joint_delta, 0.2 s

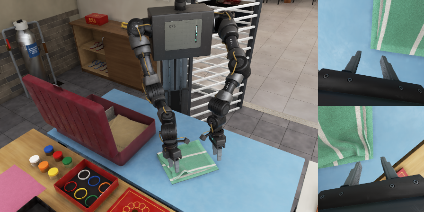R joints 32 -9 -2 58 17 -75 -121, 651 -168 91, 25 7 -97, 91 34 25, 50. L joints 73 -1 -119 52 -51 -10 59, 617 75 93, 25 2 -97, -97 -1 -25, 50. Torso joints 938. Base. Camera 1505 -364 1104, -80 12 -58, 17 98 -3

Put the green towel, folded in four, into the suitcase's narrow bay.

R500502493511503490501500 L507503504511492497505500 B500500500
